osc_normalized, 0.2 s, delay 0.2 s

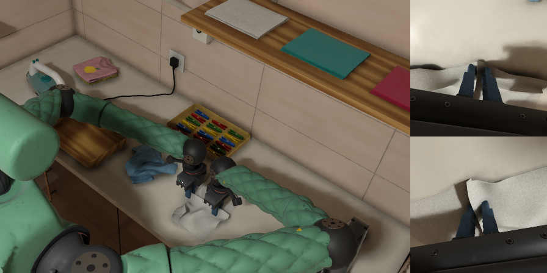R 698 -147 15, 0 0 -100, -100 1 0, 13. L 697 -28 14, 0 -1 -100, 100 -1 0, 14. Base. Camera -224 -679 1340, 61 41 -68, 62 -78 8

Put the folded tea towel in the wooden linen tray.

[0.004, 0.002, 0.000, 0.000, 0.000, 0.000, 0.91, 0.000, 0.000, 0.000, 0.000, 0.000, 0.000, 0.90, 0.000, 0.000, 0.000]
